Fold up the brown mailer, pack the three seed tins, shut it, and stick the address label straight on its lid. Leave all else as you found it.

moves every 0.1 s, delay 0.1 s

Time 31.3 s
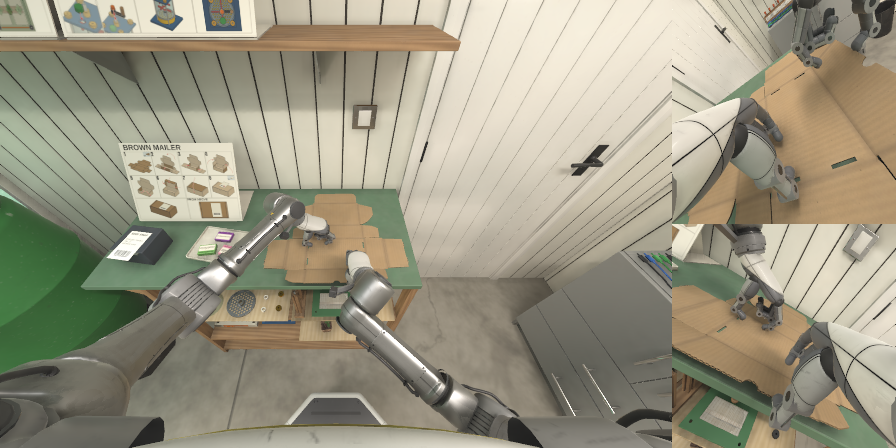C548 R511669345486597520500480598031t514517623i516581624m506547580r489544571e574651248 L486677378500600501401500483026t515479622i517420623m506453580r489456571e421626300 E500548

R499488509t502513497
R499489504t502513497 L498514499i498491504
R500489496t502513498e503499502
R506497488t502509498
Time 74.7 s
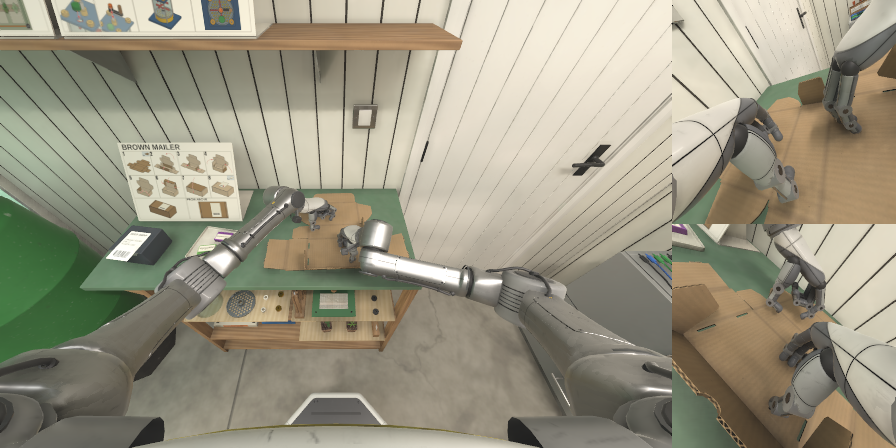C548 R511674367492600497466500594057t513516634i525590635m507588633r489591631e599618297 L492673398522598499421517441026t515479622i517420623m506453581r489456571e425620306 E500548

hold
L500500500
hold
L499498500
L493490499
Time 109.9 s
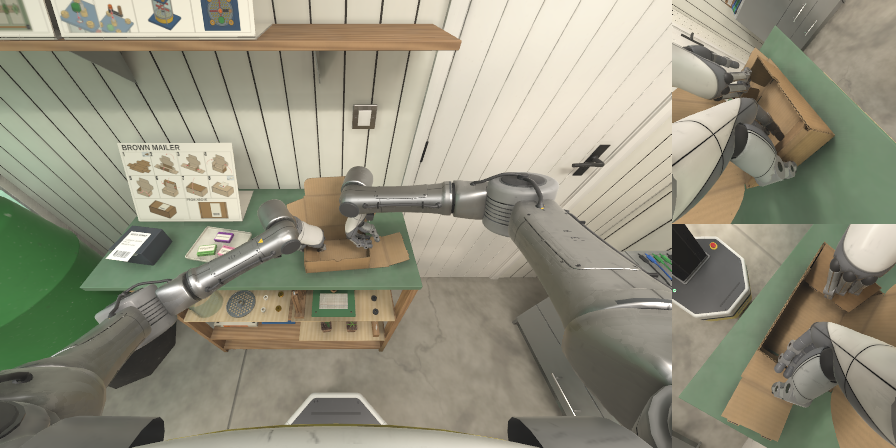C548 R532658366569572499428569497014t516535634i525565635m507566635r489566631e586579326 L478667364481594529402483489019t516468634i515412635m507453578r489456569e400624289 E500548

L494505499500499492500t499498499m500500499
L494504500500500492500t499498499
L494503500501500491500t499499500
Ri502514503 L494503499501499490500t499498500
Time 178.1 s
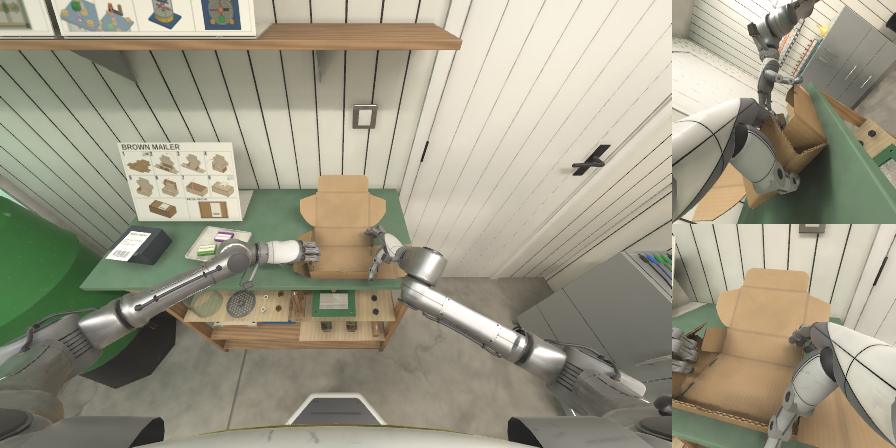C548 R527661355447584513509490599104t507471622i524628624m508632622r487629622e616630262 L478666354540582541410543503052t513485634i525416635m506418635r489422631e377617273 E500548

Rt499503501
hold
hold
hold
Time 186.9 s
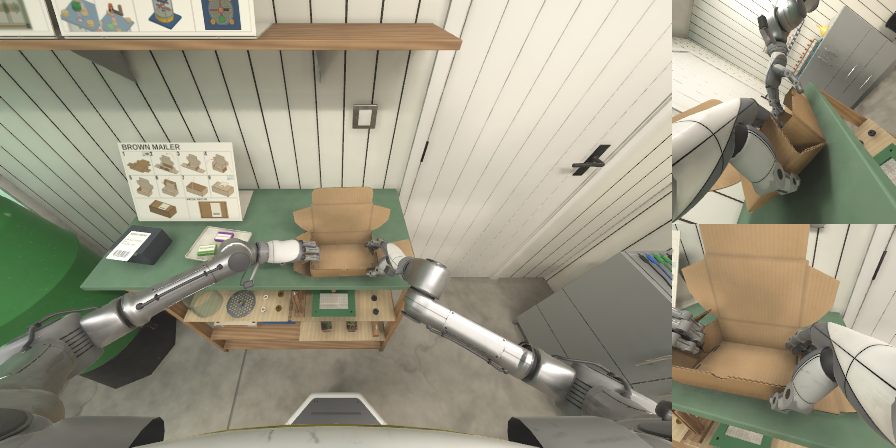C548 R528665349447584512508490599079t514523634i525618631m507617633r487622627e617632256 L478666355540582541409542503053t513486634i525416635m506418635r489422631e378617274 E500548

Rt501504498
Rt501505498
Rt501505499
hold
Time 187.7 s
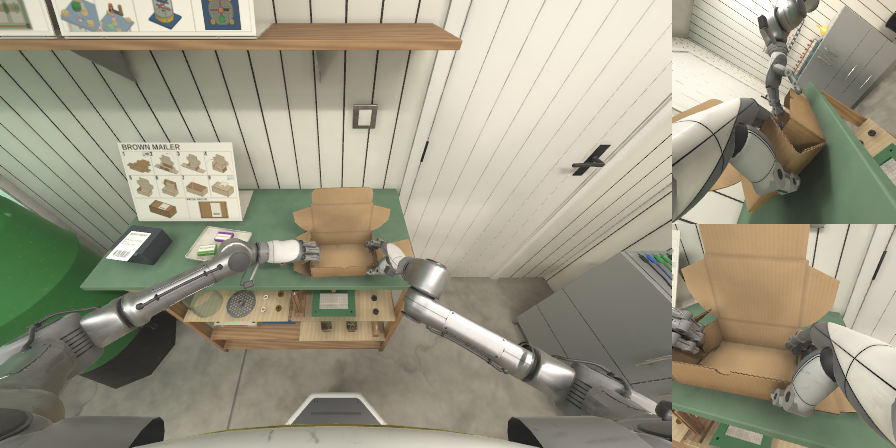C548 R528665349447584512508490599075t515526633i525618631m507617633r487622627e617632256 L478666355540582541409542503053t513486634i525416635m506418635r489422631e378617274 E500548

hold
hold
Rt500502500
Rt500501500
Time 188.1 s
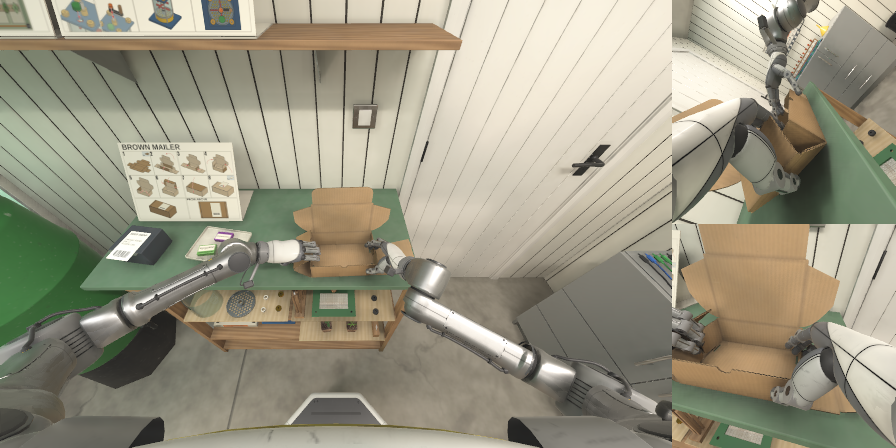C548 R528665349447584512508491599073t515529635i525618631m507617633r487622627e617632256 L478666355540582541409542503053t513486634i525416635m506418635r489422631e378617274 E500548

hold
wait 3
L501499501499496500500t500498500
R500503499 L502498503497492500500t500501500i500501500
L502496503497495500500i500499500m500499500r500499500
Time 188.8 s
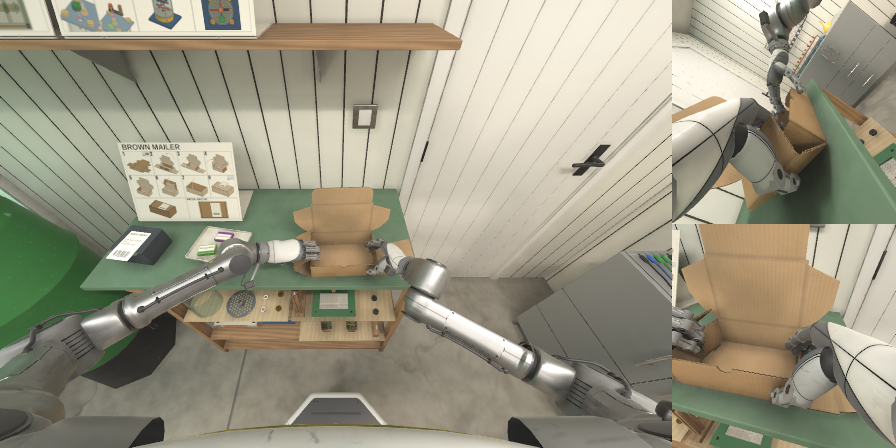C548 R528665348447584512508491599073t515529635i525618631m506617633r487622627e617632256 L478666356537583541409542496053t513486634i525416635m506418635r489422631e379619272 E500548

R500503498 L501496502496499500500t500501500
Rt500502500 L501495502496501500500t500501500i500498500m500498500r500498500
R499503499t500503501 L501495501496502500500t500501500i500498500m500498500r500498500
L501494501496502500500t499505500i500494500m500495500r500495500
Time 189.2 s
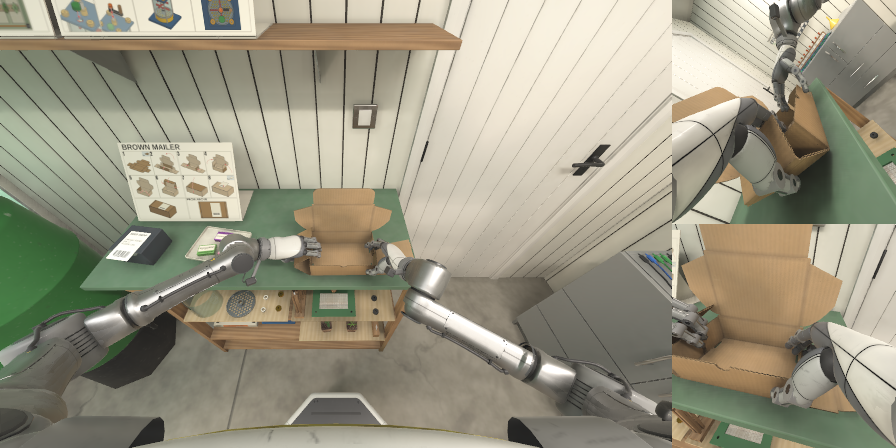C548 R528666348447584512508491599072t515530635i525618631m506617633r487622627e617632255 L479664356537586536409542494057t512488634i525414635m506416635r489420632e379617275 E500548

R500503499 L502493501496502499500t499508500i500490500m500490500r500489500
Rt500502500 L504492501495502499500t498510500i500489500m500488500r500483500
L505492502494503500500t499508500i500491500m500489500r500485500
L506493502494503500500
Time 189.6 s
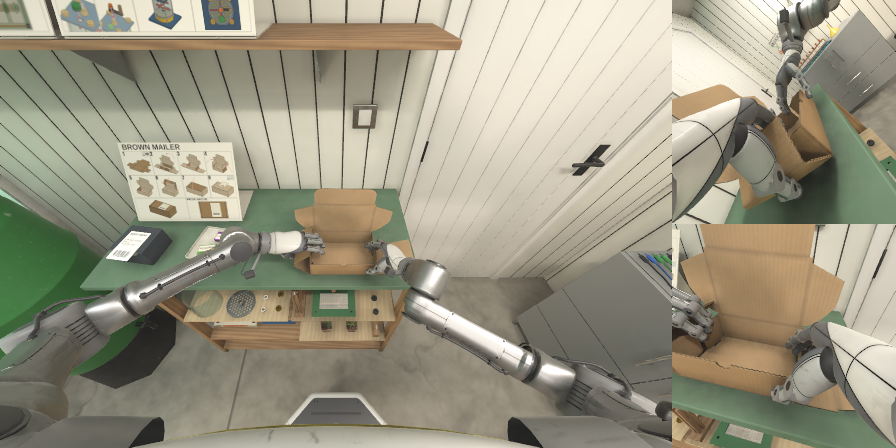C548 R528666348447584512508491599071t515531636i525618631m506617633r487623627e617632255 L480662357539588528410542494081t510499634i525401636m506403636r489403632e379614280 E500548

L507492503494503499500
L507492503494503500500t500499500
L508493502494503500500
L507494502494503500500
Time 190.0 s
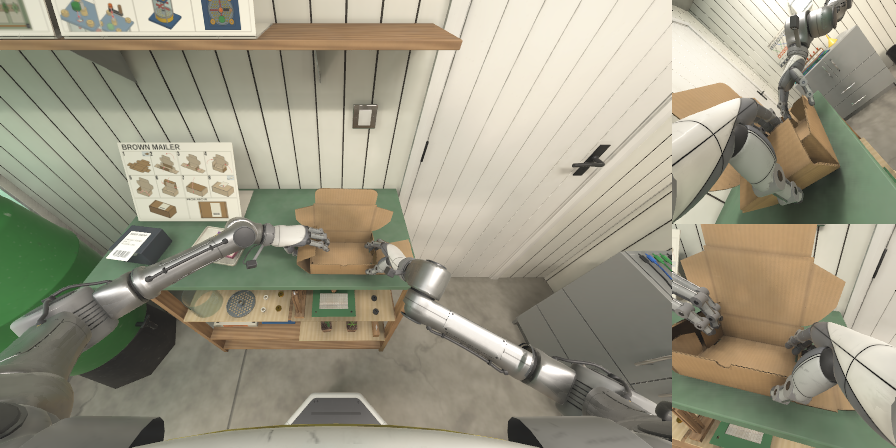C548 R528666348447584512508491599070t515531636i525618631m506617633r487622627e617632255 L483659358541590518410542494084t510500634i525400636m506400635r489400632e382612286 E500548

L506495502494503500500
L507496502494503499500t500499500
L506498501495502499500t500498500
L504498501497501500500
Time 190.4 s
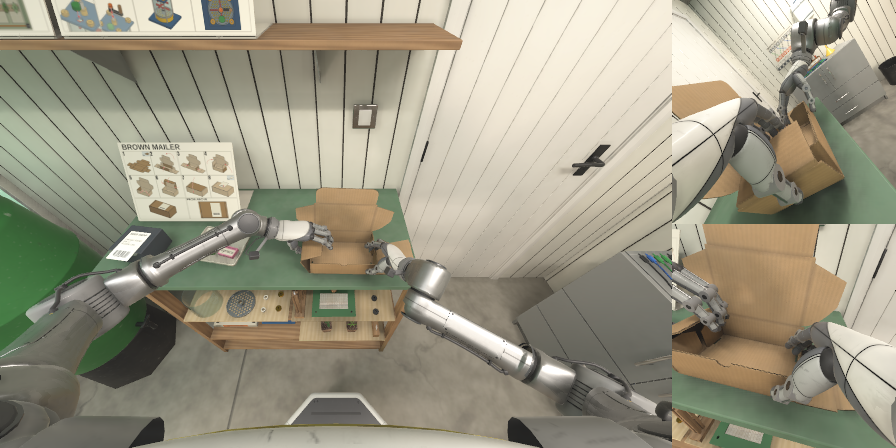C548 R528666348447584512508491599070t515531636i525618631m506617633r487622627e617632255 L486657358542590509410543494086t510501634i525400636m506400635r489400632e385611290 E500548

L502499500498501500500t501497500
hold
Lt501496500
hold
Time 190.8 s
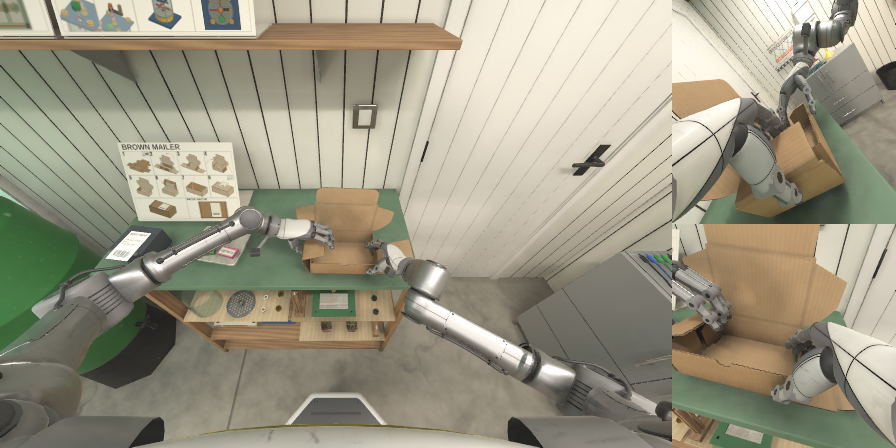C548 R528666348447584512508491599070t515531636i525618631m506617633r487623627e617632255 L486657358542591507410542494085t510501633i525400636m506400635r489400632e385611291 E500548

Lt501496500
L501500499500500499500
L499498500500501495500
R500502500 L497497500499502491500t500498501
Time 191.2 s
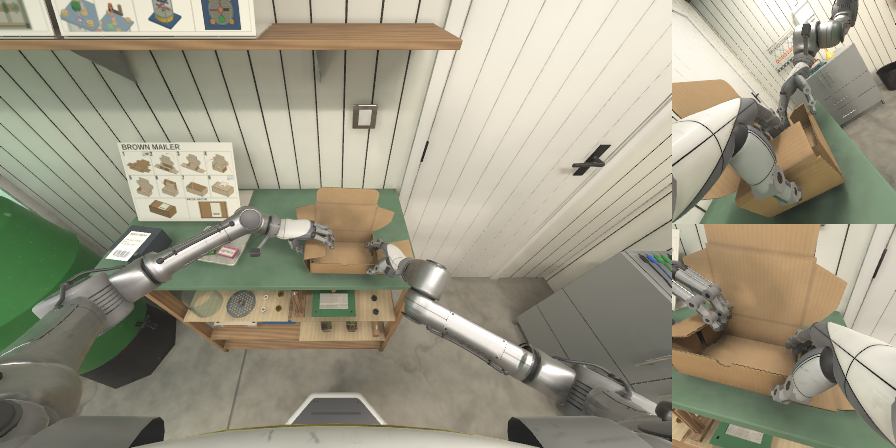C548 R528666348447584512508491599070t515531636i525618631m506617633r487623627e617632255 L486657358545589506411545495082t511498633i525400636m506400635r489400632e386612290 E500548

R501502500 L495496501499503488500
R501502500 L494496502500503486500t500499501
R501502500 L494496501500502486500
R501502501 L494496501499503486500
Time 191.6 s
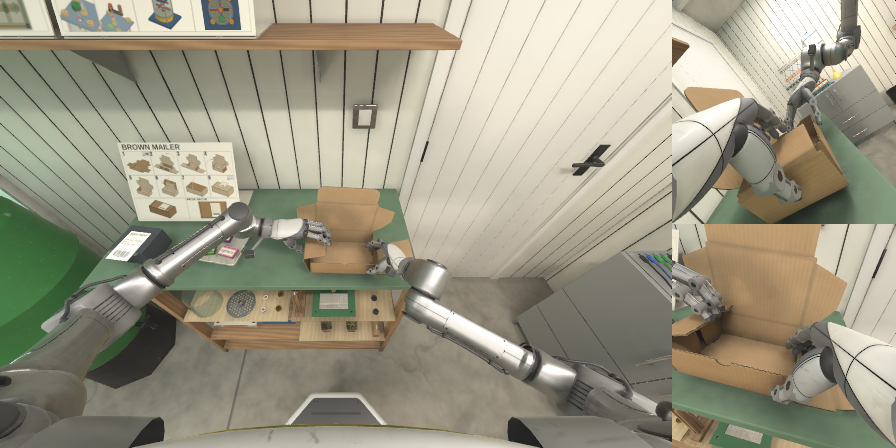C548 R529666348447584512508491599070t515531636i525618631m506617633r487622627e617632255 L484655359562579504421562498082t511498634i525399636m506400635r489400632e389618286 E500548

L495497501499503488500t500500499
L497498501499502491500e508506500
L499499500500501495500
Lt500500501
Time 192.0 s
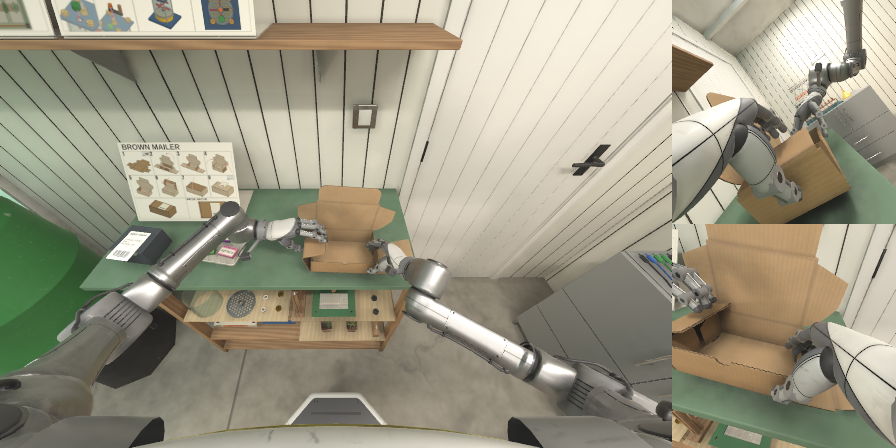C548 R529666349447584512508491599070t515531636i525618631m505617633r487622627e617631255 L483653359572569501431572500083t511499633i525399636m506400635r489400632e392621286 E500548

Lt500500501
Lt500500501
hold
L500501500500500499500
L500503500500499498500t500499500
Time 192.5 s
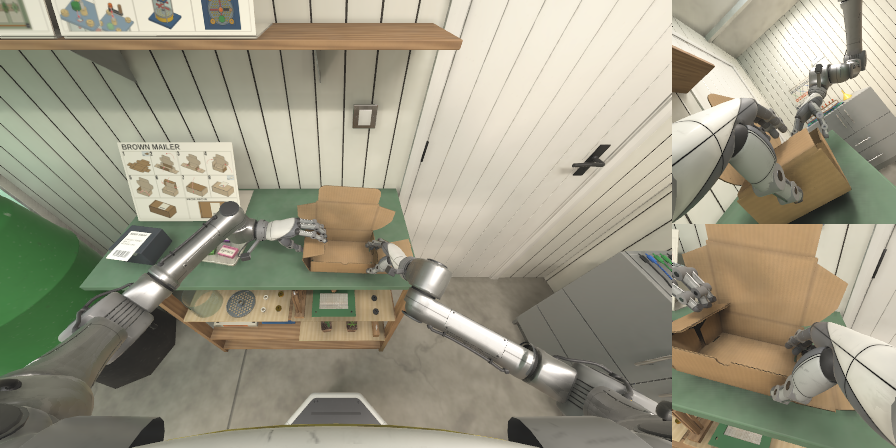C548 R529666349447584512508491599070t515531636i525618631m505617633r487622627e617631255 L483653359572569501431572500084t510500634i525399636m506400635r489400632e392622286 E500548

L500505500
L500505501500499498500
L500504501
L501504501500500498500
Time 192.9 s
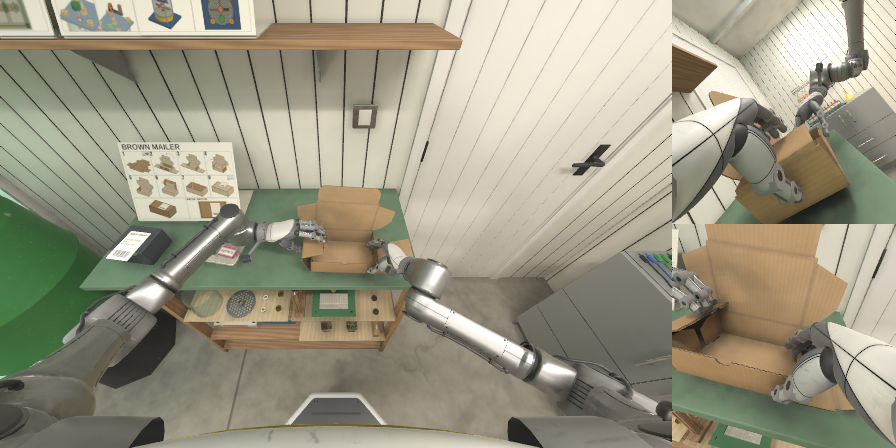C548 R529666349447584512508491599070t515531636i525618631m505617633r487622627e617631255 L483655360574567502433574498084t510500634i525399636m506400635r489400632e394623285 E500548

L502504501t500499499
L503503500500500499500
L502502500
hold
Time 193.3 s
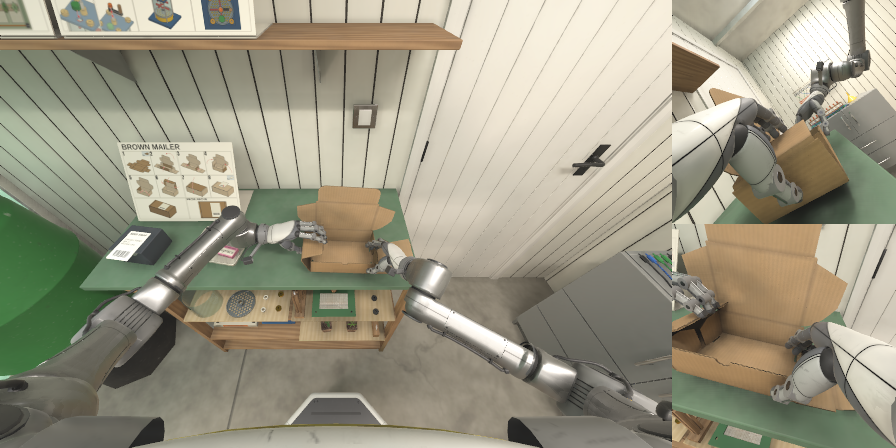C548 R529666349447584512508491599070t515531636i525618631m505617633r487622627e617631255 L484657361575566502434575498084t510500633i525399636m506400635r489400632e396624285 E500548

hold
hold
L498495499500500499500t500500501
L496491499500500498500
L495489500
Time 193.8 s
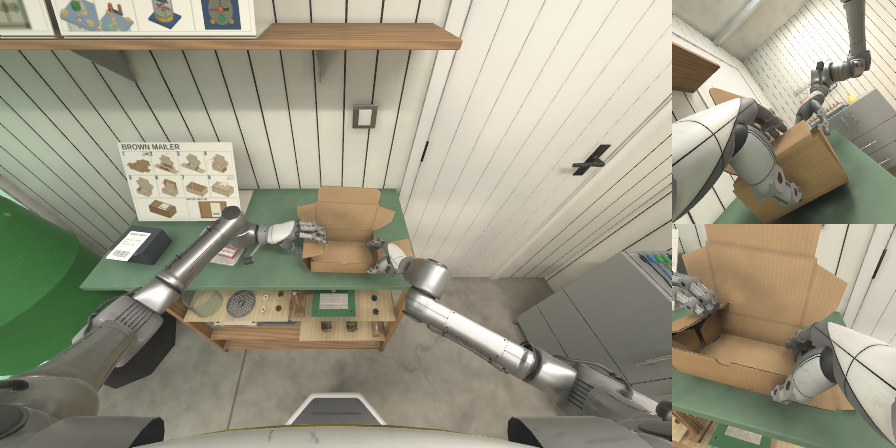C548 R529666349447584512508491599070t515531636i525618631m505617633r487622627e617631255 L483656361576565502435576498084t510500634i525399636m506400635r489400632e395624285 E500548

L494489500500500498500
L494490500
R499502498499499501500 L495492499500500499500t500499500
L497494499
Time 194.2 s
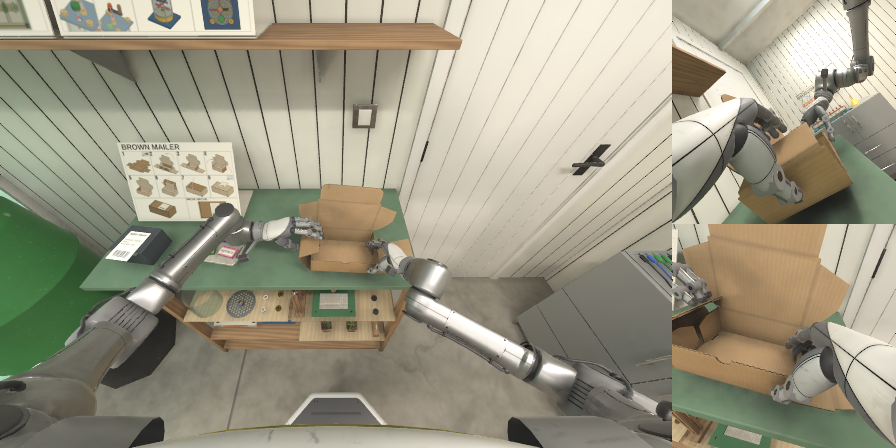C548 R529666349447584512508491599071t515531636i525618631m505617633r487622627e617631255 L480652361577564502436577498084t510500634i525399636m506400635r489400632e393623284 E500548

R499502499
hold
hold
L497498500501500497500t500497500i500503500m500503500r500503500
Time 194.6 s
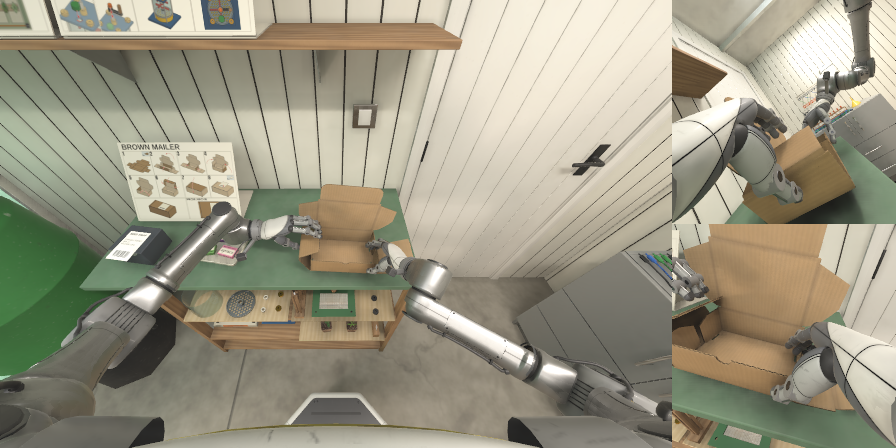C548 R529666349447584512508490599071t515531636i525618631m505617633r487622627e617632255 L480651361577563502437577498084t510500634i525399636m506400635r489400632e393623284 E500548

L494496501501500496500t501494500i500506500m500507500r500506500
L494497500500500496500t501491500i500509500m500510500r500509500
L495499499t502490500i500510500m500510500r500510500
L497501499500500499500t502489500i500510500m500510500r500510500
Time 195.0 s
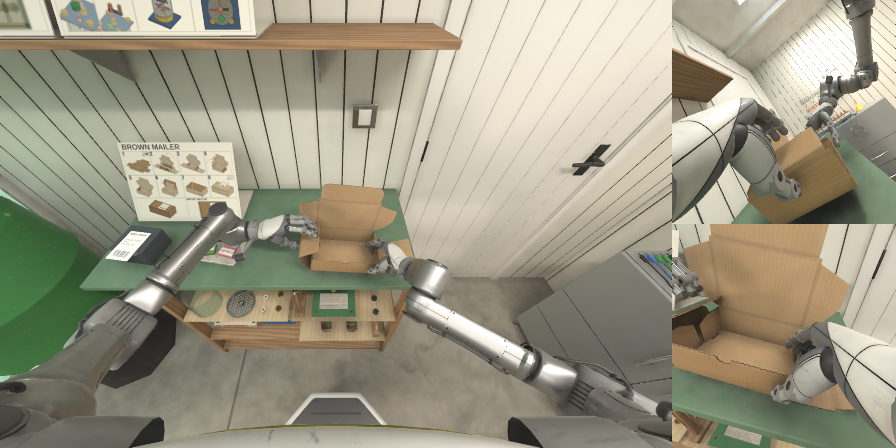C548 R529666349447584512508490599071t515531636i525618631m505617633r487622627e617632255 L478650361581559503441581499065t512491634i525409636m506410636r489409632e393624283 E500548

L498501500t502489500i500505500m500505500r500505500
L499501500t500502500i500505500m500505500r500505500
L499501500t500498500i500502500m500501500r500505500
L498502499t500493499i500506499m500503499r500502500
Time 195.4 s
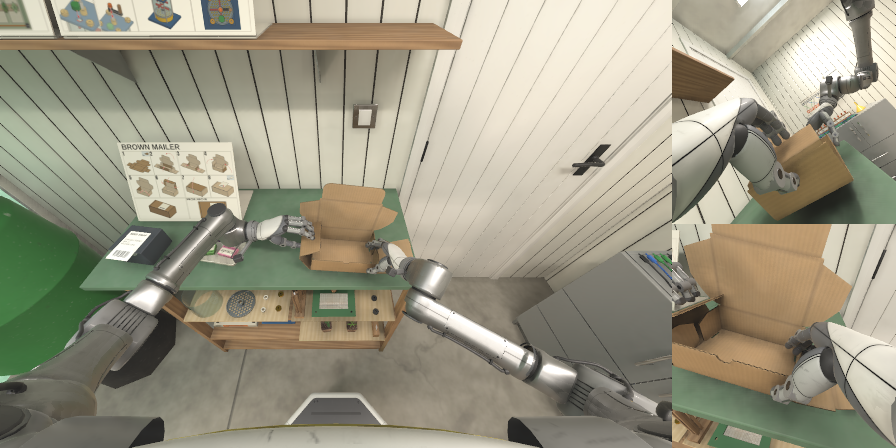C548 R529666349447584512508490599071t515531636i525618631m505617633r487622627e617632255 L477651361581559503441581499053t513486634i525416636m506417636r489417632e394624283 E500548

L498502499t501490499m500503499
L499502499t500490499i500506499m500505499r500506500
L499502499t500493499i500505500m500504500r500508500
L499501499t499503501i500497501m500498501r500498500
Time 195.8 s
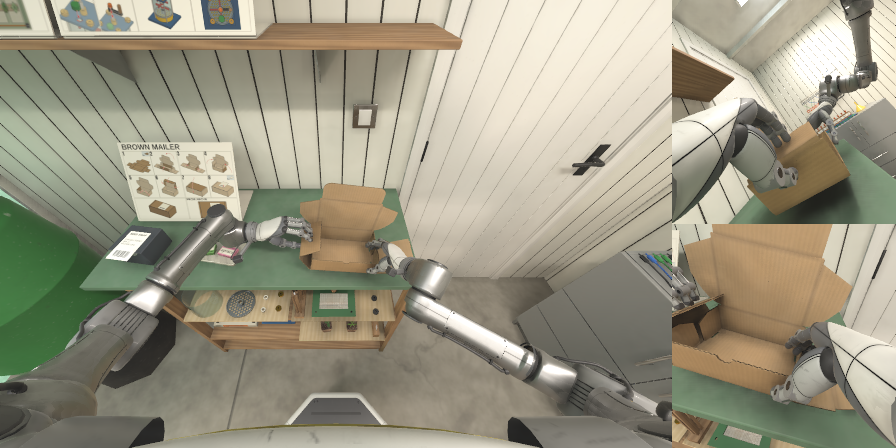C548 R529666349447584512508490599071t515531636i525618631m505617633r487622627e617632255 L476652361581559503441581499037t514476633i525423635m506422635r489423632e394625283 E500548

L499500499
Lt499505501
L500500500t500501500
hold
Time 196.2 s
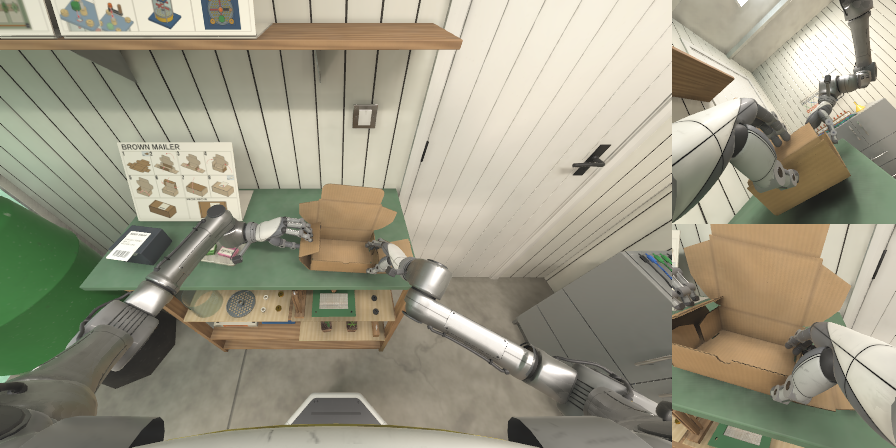C548 R529666349447584512508490599071t515531636i525618631m505617633r487622627e617632255 L476652361581559503441581499046t513481634i525419636m506419636r489417632e394625283 E500548

hold
L502505499500500504500e498495505
L504510499500500508500
L506511500500500512500
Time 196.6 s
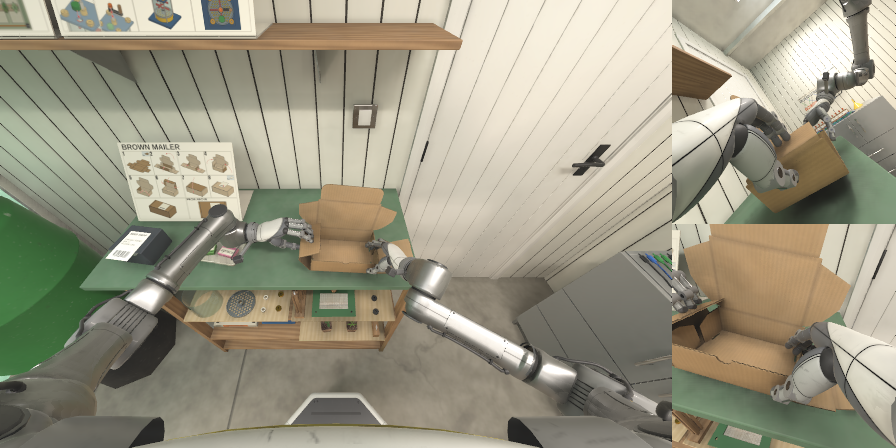C548 R529666349447584512507490599071t515531636i525618631m505617633r487622627e617632255 L477655361577563502437577499046t514480634i525419636m506418636r489417632e393623284 E500548

L507509500499500514500
L509505500499500516500
L511502500500500518500
L511501500500500518500
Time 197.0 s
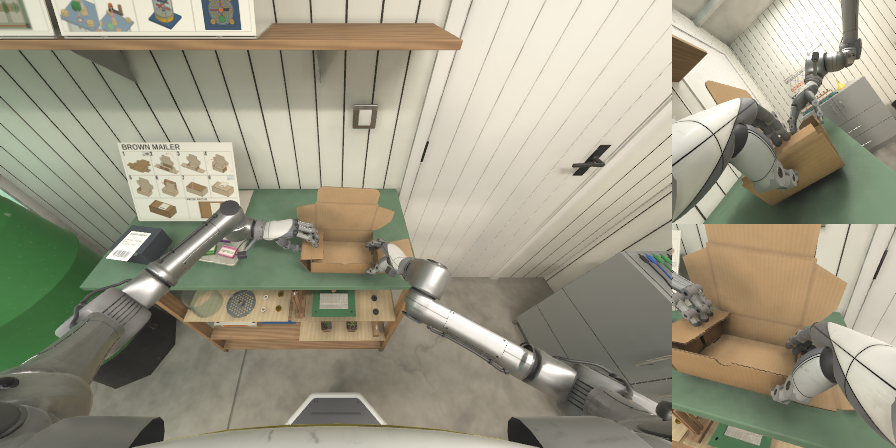C548 R529666349447584512507490599071t515531636i525618631m506617633r487622627e617632255 L480659362560580501420560498046t513480634i525419636m506418636r489417632e390617289 E500548

L510501500500499518500e493477518
L509501500500499518500m501500500
Rt500501500 L508501500500500518500
L507502499500500515500
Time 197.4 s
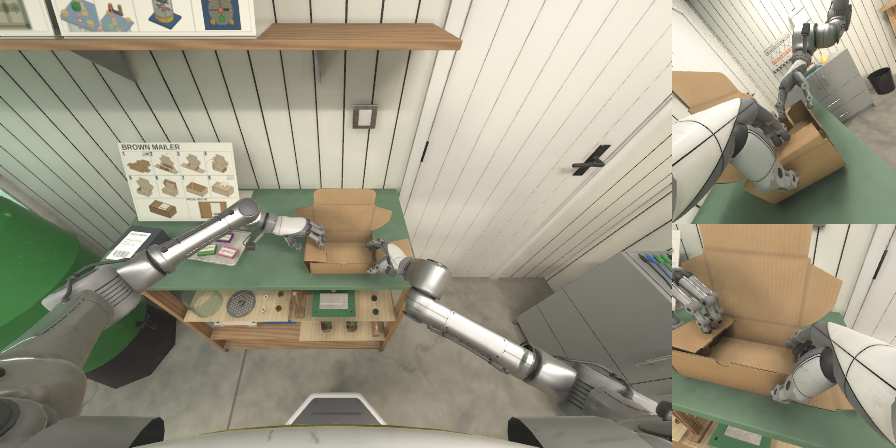C548 R529666349447584512507490599070t515532636i525618631m506617633r487623627e617631255 L483660362536593501407536497048t513483634i525419636m507418635r489417632e388608296 E500548

Lt501497500
Lt501496500
R500499499500500500500 L500499499
Lt501495500m499501500
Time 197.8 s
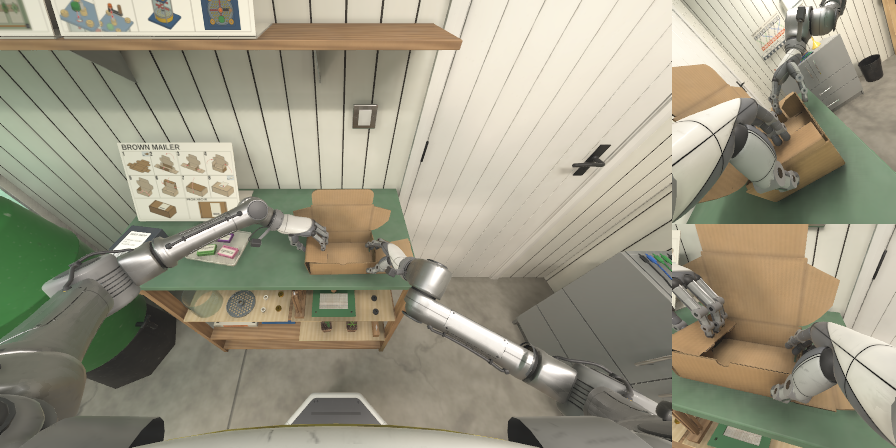C548 R529666349447584513507489599069t515532636i525618631m505617633r487623627e617632255 L483661362530595501405530497048t513482634i525419636m507417635r489417632e388606298 E500548

hold
Rm490503499 Lt501495499
Lm500502499
hold
